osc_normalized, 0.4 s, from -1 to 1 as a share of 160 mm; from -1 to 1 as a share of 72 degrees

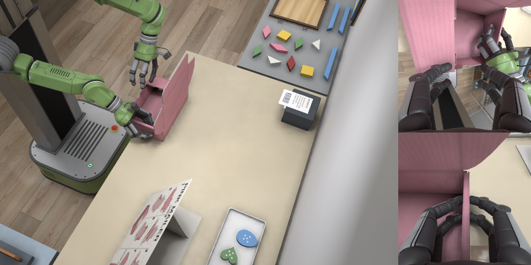R 547 -119 33, 77 3 -64, 4 -100 0, 4, tips 19 -7 144, 18 14 144, -18 13 144, -18 -8 142. L 456 21 126, 0 -46 -89, 1 -89 46, 52, tips 18 36 147, 18 -32 147, -18 -36 146, -18 36 146. Base. Camera 971 -721 1179, -19 50 -85, 92 39 2

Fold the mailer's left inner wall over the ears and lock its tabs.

[0.000, 0.000, 0.000, 0.000, 0.000, 0.000, 1.00, 0.000, 0.000, 0.000, 0.000, 0.000, 0.000, 0.000, 0.000, 0.000, 0.000, 0.000, 0.000, 0.018, 0.639, 0.164, 0.000, 0.000, 0.000, 0.12, 0.000, 0.000, 0.000, 0.000, -0.014, 0.000, 0.000, 0.000, 0.000, 0.000, 0.000, 0.000, 0.000, 0.000, 0.000]
